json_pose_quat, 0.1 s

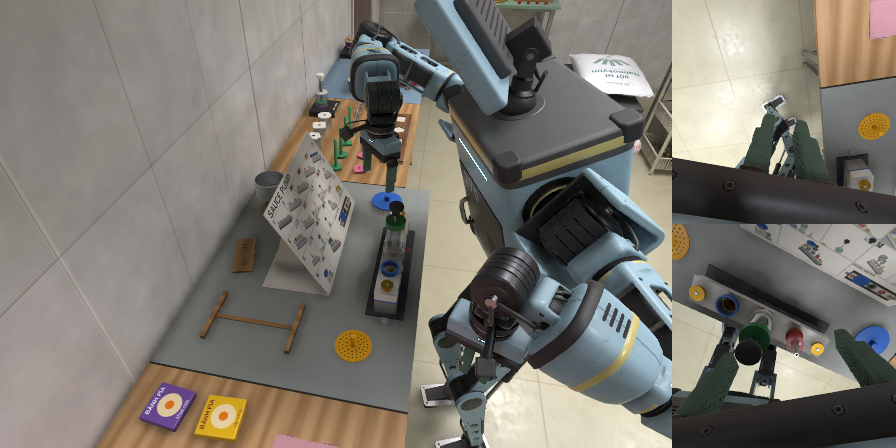R 313 -141 295, 1 1 -100, 35 -94 -1, 99. L 253 403 277, 0 0 -100, 75 -66 0, 20. Base. Camera 503 768 916, -7 -76 -64, -99 11 -3
{"right": {"position": [0.313, -0.141, 0.295], "rotation": [0.005, -0.984, -0.179, -0.005], "gripper": 0.099}, "left": {"position": [0.253, 0.403, 0.277], "rotation": [0.000, 0.911, 0.412, 0.001], "gripper": 0.020}, "base": [0.000, 0.000, 0.000]}

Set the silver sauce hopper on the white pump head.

{"right": {"position": [0.352, -0.180, 0.298], "rotation": [0.001, -0.981, -0.192, -0.003], "gripper": 0.110}, "left": {"position": [0.253, 0.403, 0.276]}}
